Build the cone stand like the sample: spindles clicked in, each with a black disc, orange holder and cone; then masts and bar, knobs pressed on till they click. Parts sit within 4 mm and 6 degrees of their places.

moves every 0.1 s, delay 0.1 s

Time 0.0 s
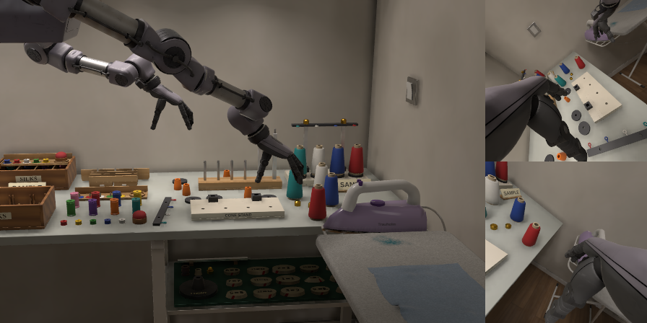C515 R527629680500600500599500510096t515488623i526605624m505606625r484606622l460602603e456534628 L443604745500600500401500490096t515512623i526395624m505394625r484394622l460398603e339542756

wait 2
Lr501511501l500502501
Lr504542494l505524507
Lr505563467l511553495
Lr504552447l512561467
Lr501525456l508540453
Lr500505477l502512464
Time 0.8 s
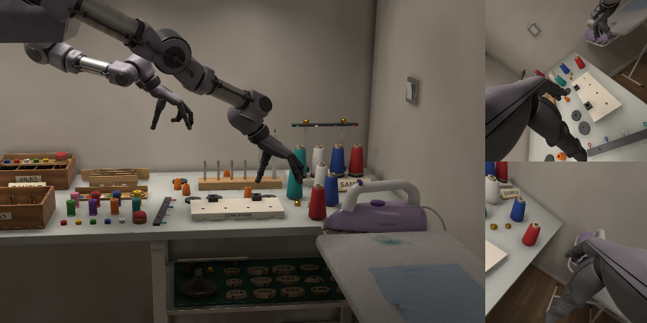C515 R527629680500600500599500510096t515488623i526605624m505606625r484606622l460602603e456534628 L443604745500600500401500490096t515512623i526395624m505394625r489456593l471450599e339542756

Lr500501493l499499484
Lr500500495l500499494
R505497500501500498500 Lt500497501i500503501m500504500
R512493500502500496500 Lt500493501i499507501m500507500
R522486499503500493500 Lt500490501i499510501m500510500l500500499
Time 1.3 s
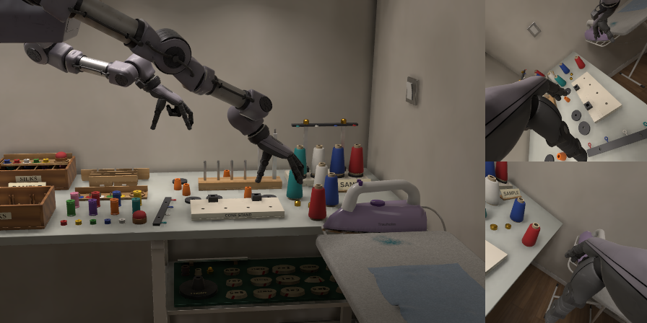C515 R529628680502600501599498510096t515488623i526605624m505606625r484606622l460602603e456534628 L443604745500600500401500490096t515511623i526396625m505396625r489460567l473462560e339542756

R529481498504500490500 Lt500489501i499511500m500511500
R530479497504501489500e491518494 Lt500489500i499510500m500511500
R526480495503501490500e485526493 Lt500489500i499510500m500511500
R522482492503501491500e491518493 Lt500489500i499510500m500511500
R526479490503501489500 Lt500489500i499510500m500511500
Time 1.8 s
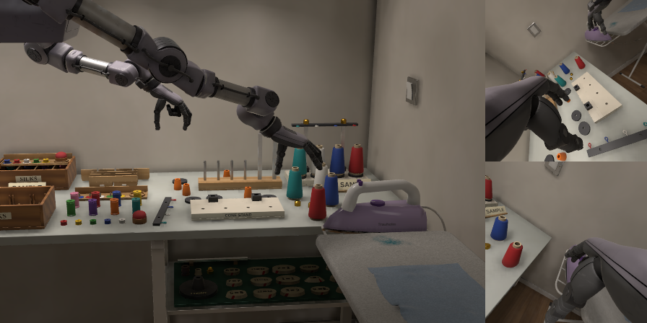C515 R542619679517598506598482509096t515488623i526605624m505606625r484606622l460602603e453540625 L443604745500600500401500490070t515496625i524411626m505411625r489460567l473462560e339542756

R530473486503501487500 Lt500489500i499510500m500511500
R531468482503501485500 Lt500490500i500504500m500505500
R530465477503502484500 Lt500498500i500505500m500505500
R527464473502503484500 Lt500498500i500504500m500503500
R523463470501503484500 Lt500495499i500505499m500504499r500500499
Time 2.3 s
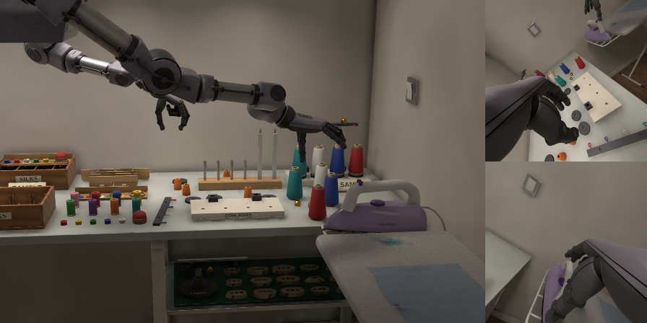C515 R560602669543589511590456504096t515488623i526605624m505606625r484606622l460602603e449548619 L443604745500600500401500490043t515482625i523424626m505424625r489460567l473462560e339542756

R520464467501503484500 Lt500501500i500502500m500501500
R515464465500503485500 Lt500499500
R511464464500504485500
R508465462499504485500
R504466461498504486500
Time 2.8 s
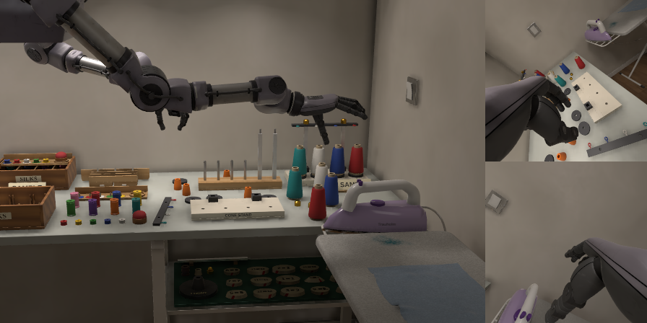C515 R569581650567574508574433499096t515488623i526605624m505606625r484606622l460602603e444556611 L443604745500600500401500490039t515480624i523427626m505426625r489460566l473462560e339542756

R500465460498504486500
R496466461498503487500
R493466459497503487500
R490467460497503487500
R485467460497503487500
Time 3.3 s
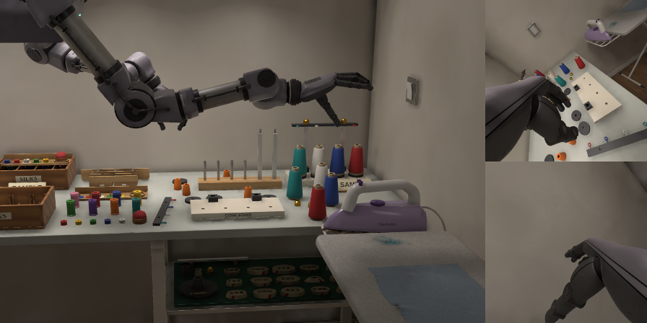C515 R569564631582557501557418499096t515488623i526605624m505606625r484606622l460602603e438563603 L443604745500600500401500490039t515480624i523427626m505426625r489460566l473462560e339542756

R481469462496503489500
R478470463496503489500
R475471464496502489500
R471473465496502490500
R467474467495501491500
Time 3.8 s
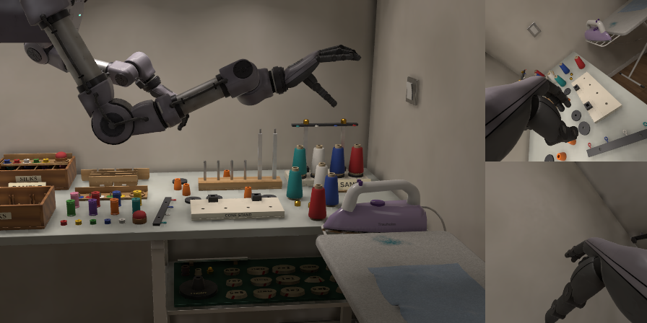C515 R557545608593536493537407504096t515488623i526605624m505606625r484606622l460602603e425571585 L443604745500600500401500490039t515480624i523427626m505426625r489460566l473462560e339542756

R463477469495500493500
R460480469495499494500
R456486471495497497500
R454493473495496501500
R455504474497497505500
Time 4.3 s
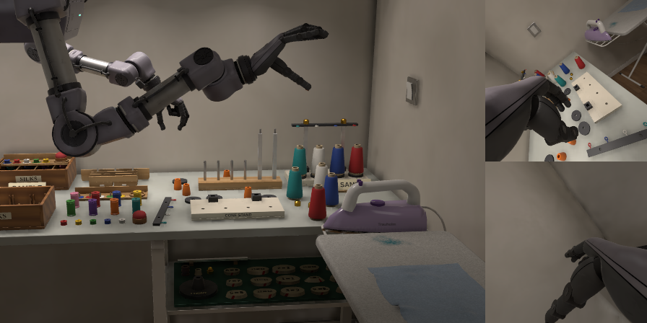C515 R535534592596527493527405513096t515488623i526605624m505606625r484606622l460602603e408570556 L443604745500600500401500490039t515480624i523427626m505426625r489460566l473462560e339541756

R458513473499498510500
R465522471500499514500
R472527468501501516500
R479527467501504515500
R485522469501506512500
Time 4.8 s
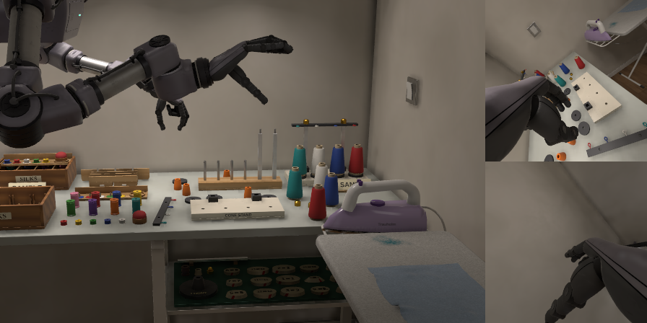C515 R516543579590544495544412515096t515488623i526605624m505606625r484606622l460602603e396553528 L443604745500600500401500490039t515480624i523427626m505426625r489460566l473462560e339541756

R491516476501506509500
R496510485501504506500
R498505492500502503500
hold
hold
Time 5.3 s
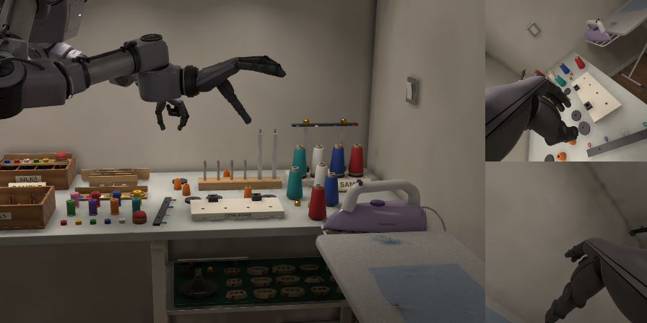C515 R511551568582557490557419510096t515488623i526605624m505606625r484606622l460602603e394538516 L443604745500600500401500490039t515480624i523427626m505426625r489460566l473462560e339542756

hold
B505503500
B517508500
B531515500
B542521500
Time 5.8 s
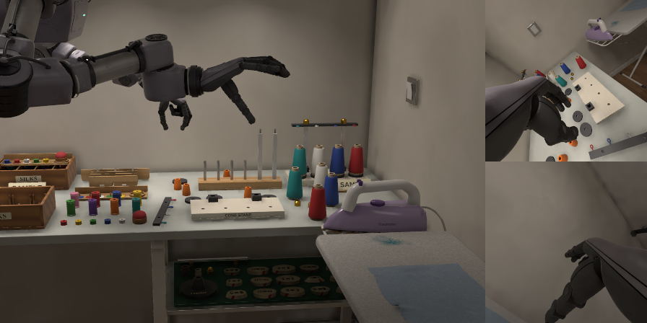C515 R515551571582557490558419510096t515488623i526605624m505606625r484606622l460602603e397538518 L447605747500600500401500490039t515480624i523427626m505426625r489460566l473462560e342542758

B547524500
B547524500
B540520499
B529514499
B514507500
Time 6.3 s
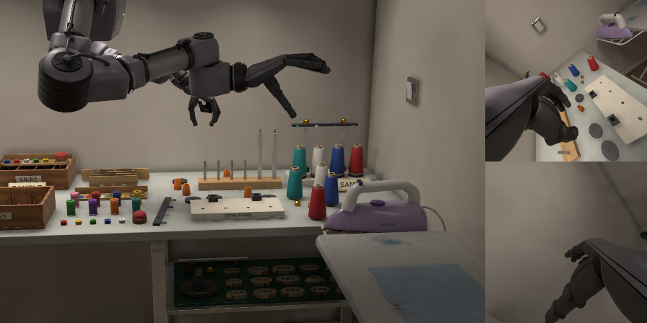C515 R539550585582556489557419510096t515488623i526605624m505606625r484606622l460602603e422538534 L471604762500600500400500490039t515480624i523427626m505426625r489460566l473462560e367542774

hold
hold
hold
hold
hold
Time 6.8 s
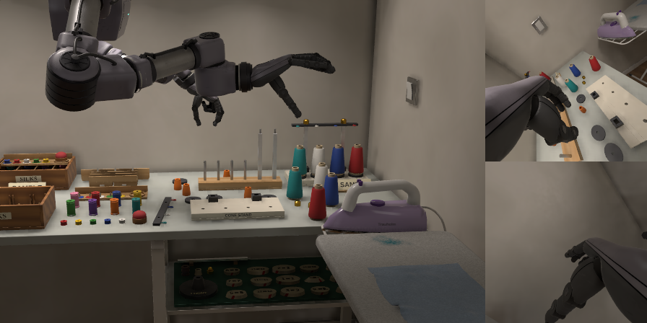C515 R539551586582557489558419510096t515488623i526605624m505606625r484606622l460602603e422538534 L471604762500600500401500490039t515480624i523427626m505426625r489460566l473462560e367542774

R500501500 L500501500
R500506500e500506500 L500506500e500506500
R500514500e500514500 L500514500e500513501
R500521500e500521501 L500521500e500522499
R500526500e498526503 L500526500e499528494
R500526500e498526503 L500526500e499528494
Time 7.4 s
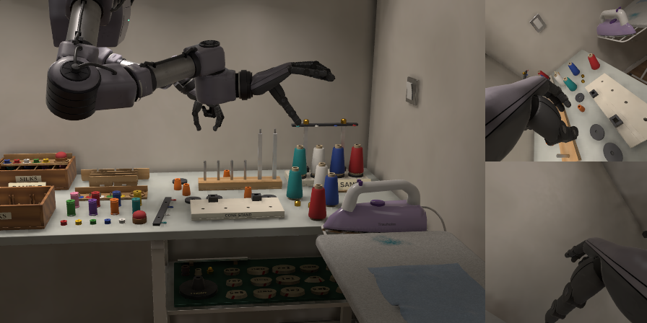C515 R539556586582557489558419510096t515488623i526605624m505606625r484606622l460602603e422544534 L471610763500600500401500490039t515480624i523427626m505426625r489460566l473462560e367547773

R500522500e499522501 L500522500e500523498
R500519500e500519500 L500520500e500520500
R500520500e500520499 L500520500e500520501
R500516500e503516497 L500516500e501514507
R500508500e504508496 L500508500e502506510
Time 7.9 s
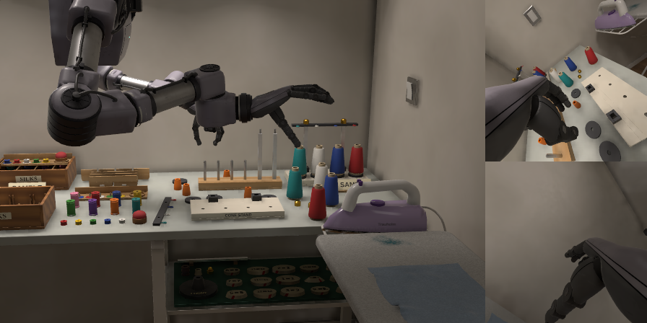C515 R539569586582557489557419510096t515488623i526605624m505606625r484606622l460602603e421556535 L471622763500600500401500490039t515480624i523427626m505426625r489460566l473462560e367560772

hold
hold
hold
hold
L506503506500496500500
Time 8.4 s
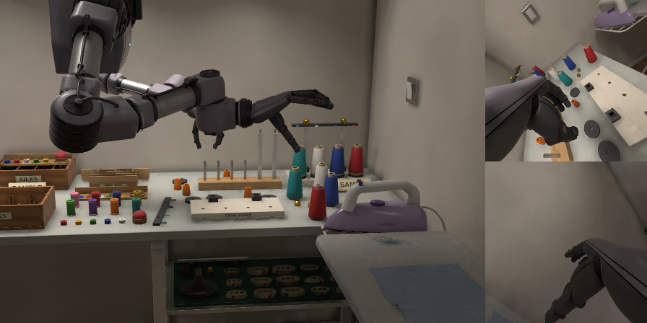C515 R539570586582557489557419510096t515488623i526605624m505606625r484606622l460602603e422558534 L471624763500600500401500490039t515480624i523427626m505426625r489460566l473462560e368562774

L512506514500492499500
L518508521501488499500
L521510527501486499500
L525511529501484499500
L526512532501482498500
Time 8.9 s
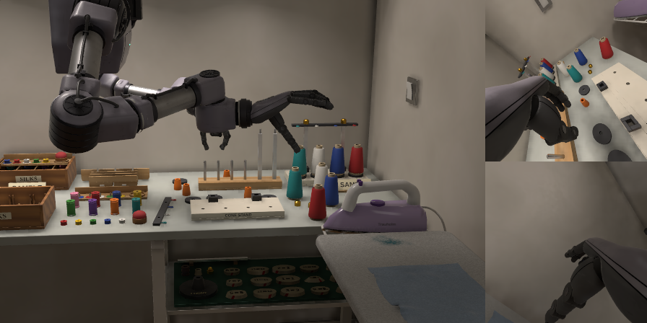C515 R539571586582557489557419510096t515488623i526605624m505606625r484606622l460602603e422558534 L480628773501600501404501471039t515480624i523427626m505426625r489460566l473462560e376573768

L526512531501482498500
L527513532502482499500
L528513532502482499500
L527513532502482498500
L525513530502483498500
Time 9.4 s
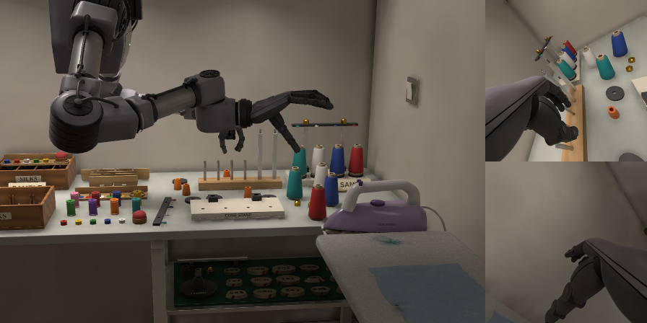C515 R539570586582557489557419510096t515488623i526605624m505606625r484606622l460602603e422558534 L493634788503600502417504444039t515480624i523427626m505426625r489460566l473462560e390583761

L524514528501484499500
L521515524501486499500
L516514520502489499500
L508512511502494499500
L504510505501497500500
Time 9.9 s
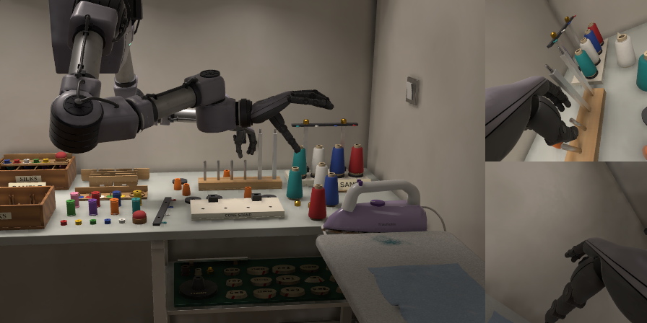C515 R539571586582557489557419510096t515488623i526605624m505606625r484606622l460602603e422558534 L505642802504600505435506424039t515480624i523427626m505426625r489460566l473462560e409589756

L501506501
L500502500
hold
hold
hold
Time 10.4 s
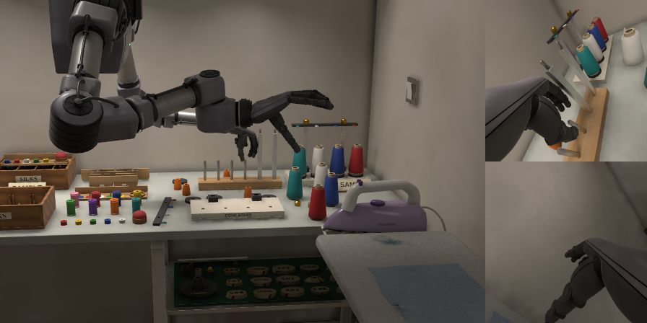C515 R539571586582557489558419510096t515488623i526605624m505606625r484606622l460602603e422558534 L506645803504600505437507423039t515480624i523427626m505426625r489460566l473462560e411589754

L499507501t500498500i500503500m500502500
L497515502t500495500i499506500m500505500
L497522501500501499500i499506500
L498526501t500495500i499506500m500505500
L500525500t500496500i499507500m500505500
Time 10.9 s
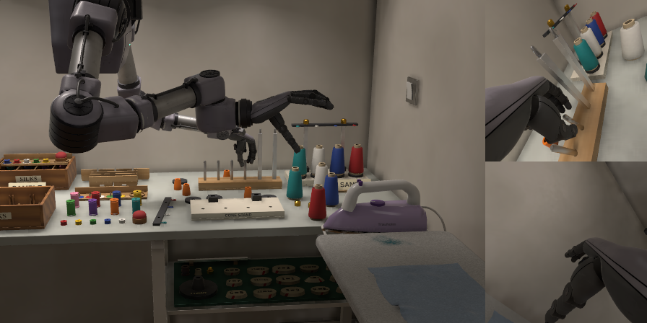C515 R539571586582557489558419510096t515488623i526605624m505606625r484606622l460602603e422558534 L505652804505600505436507423029t515476624i522432626m505431625r489460566l473462560e412590753

L501522500t500496500i499507500m500505500
L500516500t500495500i499507500m500505500
L499509500t500495500i499507500m500505500
Lt500495500i499507499m500505500
L500501500t500495500i499507499m500505500
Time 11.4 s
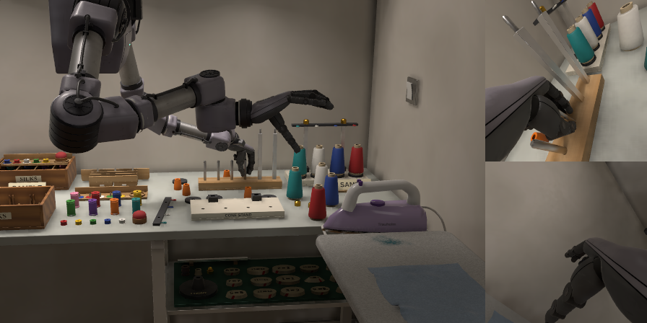C515 R539571586582557489558419510096t515488623i526605624m505606625r484606622l460602603e422558534 L505660804505600505436507423012t515469625i521444626m505439625r489460566l473462560e415591750

Lt500495500i499506500m500505500
Lt500495500m500505500
Lt500495500m500505500
Lm500506500
Lt500495499i500504499m500502499
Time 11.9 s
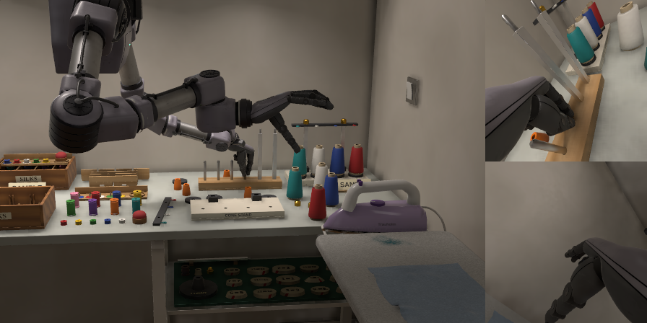C515 R539571586582557489558419510096t515488623i526605624m505606625r484606622l460602603e422558534 L505660804505600505436507423002t515464625i521449626m505444626r489460566l473462560e416591750

Lt501489496i499507498m500504497r500499498l500500498
Lt502482493i499509496m500507495r500500497
L500499500t502482493m500509495l500500497
L500494500i499509496m500510495r500500497
L500487501t501484494r500500497l500500498
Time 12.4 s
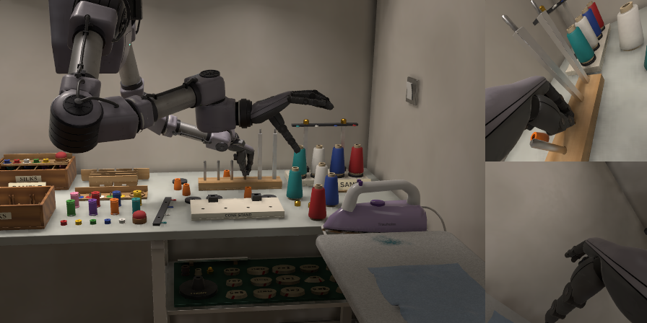C515 R539571586582557489558419510096t515488623i526605624m505606625r484606622l460602603e422558534 L505660804505600505437507423000t516461624i521452625m505444625r489460563l473462557e415591750

L500477501l500500498
L499471497r500500497l500500498
L493476481500506500500l500500498
L487485463500513500500
L485493451500517501500t502484494r500499498l500499498
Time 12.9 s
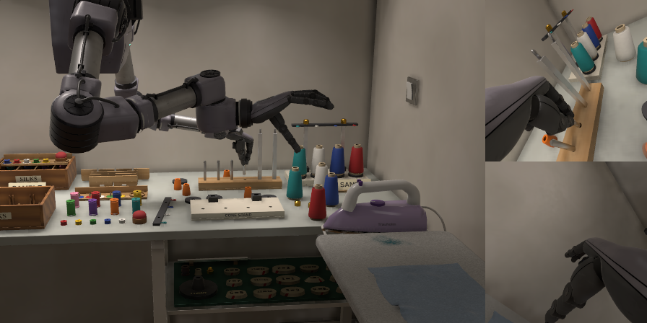C515 R539571586582557490557419510096t515488623i526605624m505606625r484606622l460602603e422558534 L503649798505600506432508427000t515462624i520452625m505445625r489460559l473462554e409590752

L488495447499519500500
L494495447499519500500
L498496449499519500500r500499499l500499498
L504497450500519500500
L508497451500520500500
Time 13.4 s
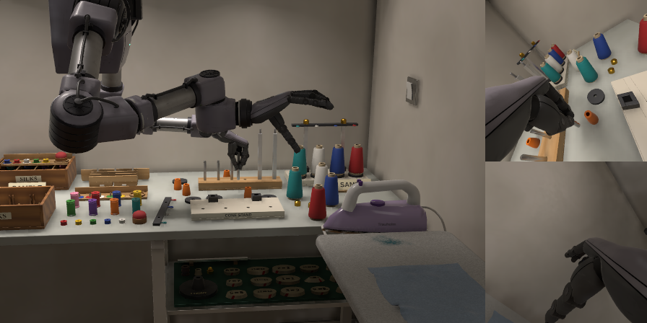C515 R539571586582557489558419510096t515488623i526605624m505606625r484606622l460602603e422558534 L499646768506600504410507457000t515462624i520452625m505445625r488458557l472461551e394594738

L514497452499520500500r500499499l500499499
L519497453499520500500
L524497455499519500500
L529498456499519500500
L532499460499519500500
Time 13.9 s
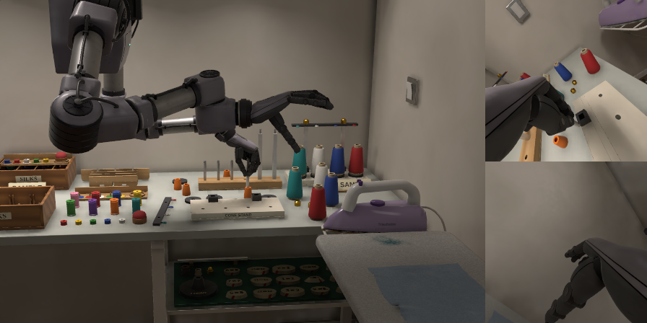C515 R539571586582557489557419510096t515488623i526605624m505606625r484606622l460602603e422558534 L508644745507600501401507488000t515462624i520452625m505445625r488457556l472460550e400597725

L534500463500518500500
L530502471500514500500
L523504479499510500500
L515506487499506500500
L507507495500503499500
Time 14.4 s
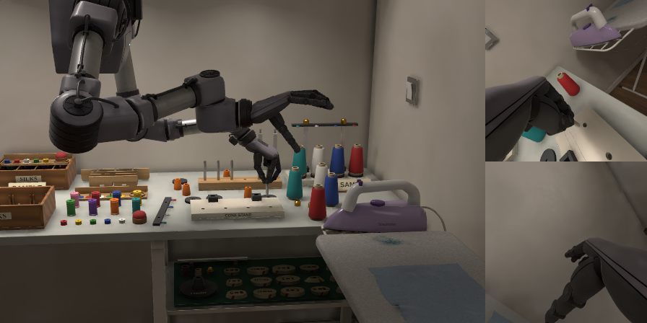C515 R539571586582557489557419510096t515488623i526605624m505606625r484606622l460602603e422558534 L523646729507600499401507515000t515462624i520452625m505445625r488457556l472460550e417597714

L502505499
L500502500500500500500
hold
hold
hold
L498510499
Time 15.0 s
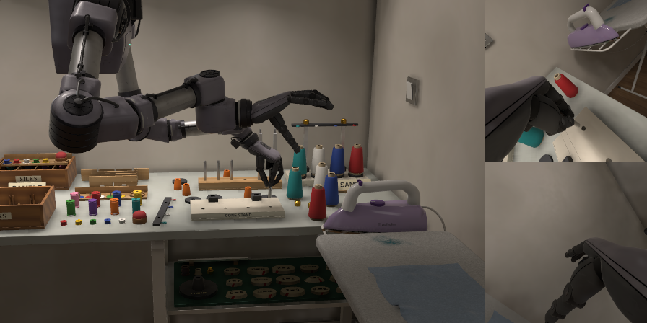C515 R539571586582557489558419510096t515488623i526605624m505606625r484606622l460602603e422558534 L524647728507600499402507516000t515462624i520452625m505445625r488457556l472460550e419597714

L497519499
L500519500
L504512502
L506508503
L504508502
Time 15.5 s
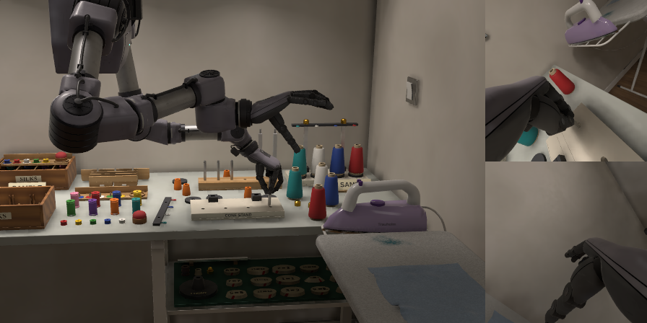C515 R539571586582557489557419510096t515488623i526605624m505606625r484606622l460602603e422558534 L524654728507600498402507516000t515462624i520452625m505445625r488457556l472460550e420597714

L503504501
hold
hold
hold
L499503500t502482493i499509496m500511494
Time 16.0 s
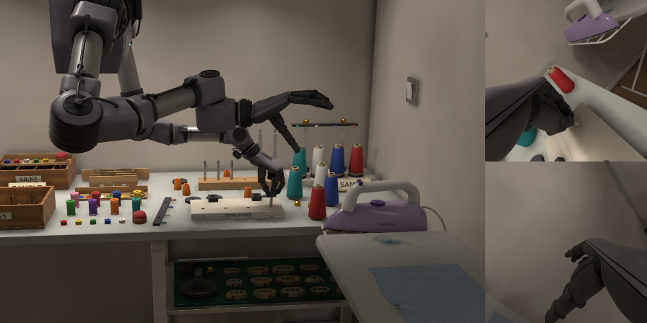C515 R539571586582557489558419510096t515488623i526605624m505606625r484606622l460602603e422558534 L525656729507600499402507516000t515462624i520452625m505445625r488457556l472460550e422597715

L498507499i499510496m500512494
L498509499
L499509499t502481493
L499509499
L498508499
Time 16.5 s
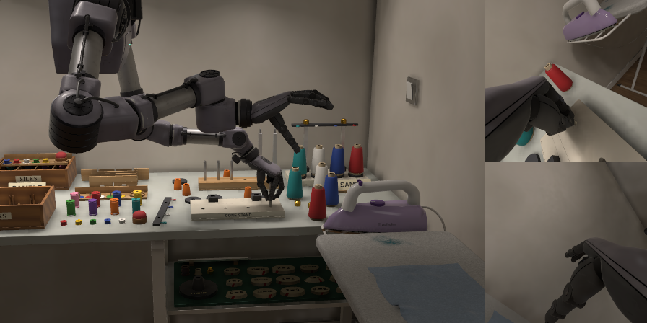C515 R539571586582557489557419510096t515488623i526605624m505606625r484606622l460602603e422558534 L525660729507600499402507516000t515462624i520453624m505445625r488457556l472460550e421597715

L497508499
L497507500t503479492
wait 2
L498503500t501489497i500505498m500505498
L499499500t499500500i500499500m500501500
L499499500t500501500m500499500
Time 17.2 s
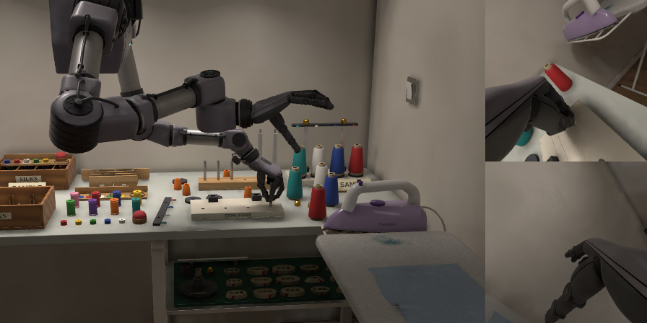C515 R539571586582557489557419510096t515488623i526605624m505606625r484606622l460602603e422558534 L525660728508600499402508516000t515462625i520453624m505446625r488457556l472460550e421597715

L499498500
L499491501t500500499i500498501
L500482501t500500499m500499499
L500472501t500503499i501492501m500496499r500500501
L499465503500501500500t500507500i501488499m500491499r500502505l500501504
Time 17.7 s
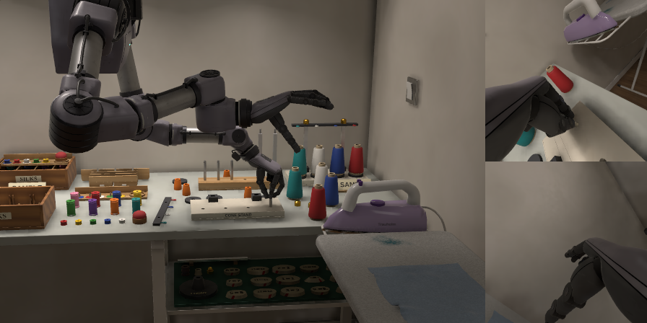C515 R539570586582557489558419510096t515488623i526605624m505606625r484606622l460602603e422558534 L524655728507600499402507516003t515465624i521452625m505443625r488457556l472460550e420597714

L494465513500503500500t500510500i502477498m500488500r500503506
L489470526500505500500t500511500i503472497m500488501r500502507l500501504
L483481537500507500500t500511500i503474497m500489501r500501506l500501505
L480491544500509500500t500507500i501492501m500494501r500500504
L478498548499510501500t500503500i500503502m500498500l500501504
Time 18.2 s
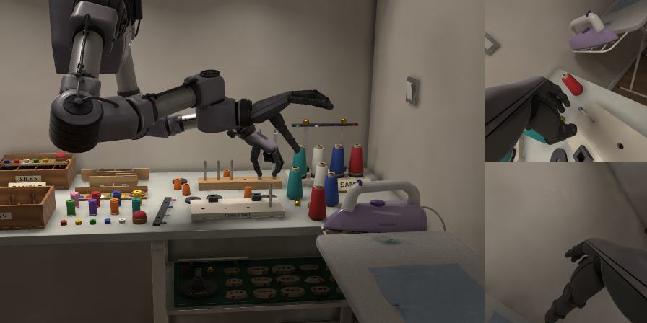C515 R539571586582557490558419510096t515488623i526605624m505606625r484606622l460602603e422558534 L520641738507600499403508522037t515477624i523423623m505428625r489460563l473461555e416597726

L478499550499510501500i499507502m500501500r500500501l500501502
L478499549500510500500t500499500
L478500547500510500500i500502500
L478501547500509500500
L478500549500509500500
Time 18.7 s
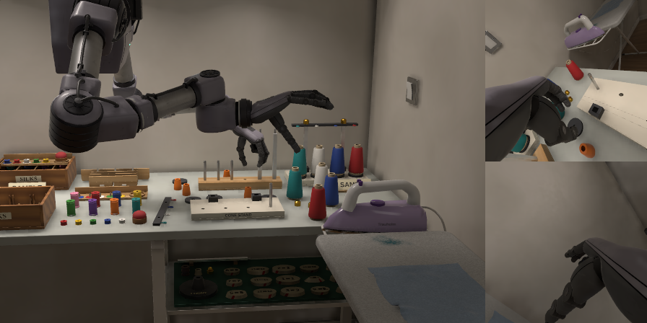C515 R539571586582557490558419510096t515488623i526605624m505606625r484606622l460602603e422558534 L509640764506600497409507540039t515480624i523426625m505427625r489460566l473462559e406587759

L478500548499510500500
L479501548499510500500
L480502545500509500500
L480503542500509500500
L484504536500507500500
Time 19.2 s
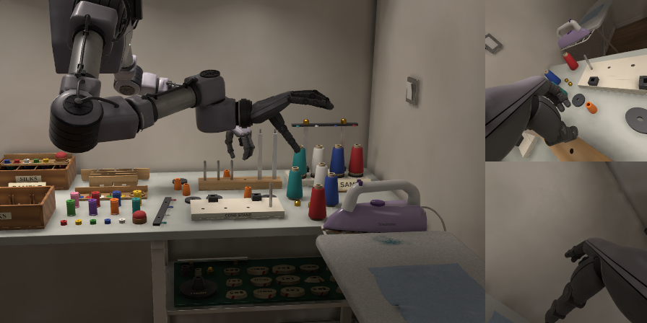C515 R539571586582557490558419510096t515488623i526605624m505606625r484606622l460602603e422558534 L497640790506600496417507556038t515480624i523426625m505427625r489460566l473462559e403570781

L488505527500505500500
L493507515500503501500
L496508507500502501500
L499506501
hold
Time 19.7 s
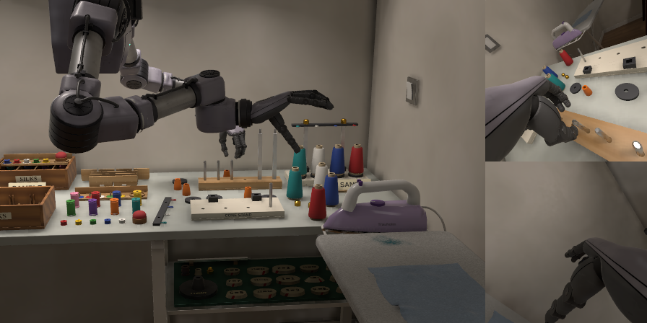C515 R539571586582557489557419510096t515488623i526605624m505606625r484606622l460602603e422558534 L492643802505600496423507563038t515480624i523426625m505427625r489460566l473462559e408567784

hold
hold
hold
L499507500t500498500i500503500m500503500
L499515500t500496500i500504500m500505500
L499523499m500505500
